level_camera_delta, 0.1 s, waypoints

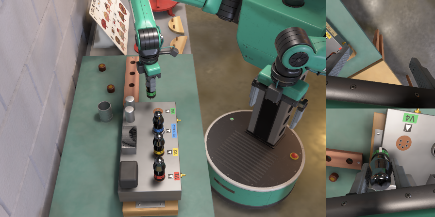R -53 892 956, 0 100 1, 34 0 -94, 38. L 284 671 611, 0 100 0, 75 0 -67, 110. Base. Camera 1094, 0 73 68, 100 1 0

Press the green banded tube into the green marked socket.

R524494451499513500490 L500500500500500500500 B500500500
